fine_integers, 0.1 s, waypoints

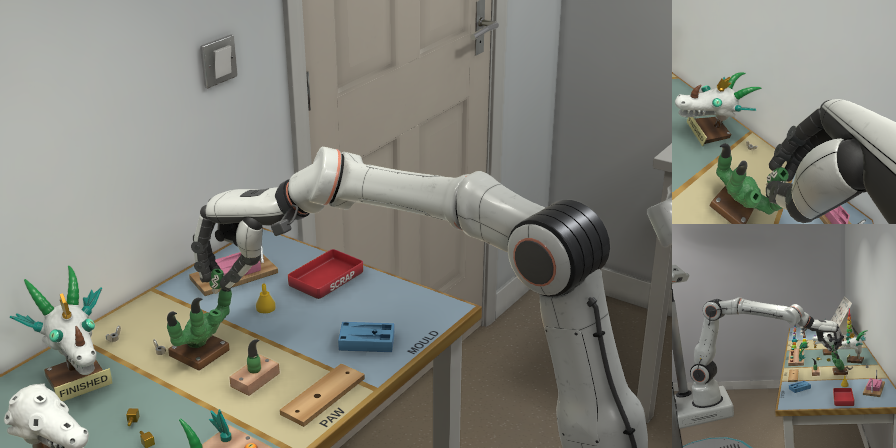R 715 -273 962, 34 3 -94, 92 -22 33, 11, tips 23 45 176, 34 79 177, 8 76 178, -14 58 85, -30 58 77. Camera 111 1060 1810, 25 -85 -47, -96 -26 -4
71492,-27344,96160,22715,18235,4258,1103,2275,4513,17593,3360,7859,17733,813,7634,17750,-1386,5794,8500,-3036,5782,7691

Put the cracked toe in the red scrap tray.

71042,-28270,97738,22803,18156,4050,9,2369,7164,16749,3089,6670,17310,740,6355,17160,-1391,5856,8223,-3003,5841,7490
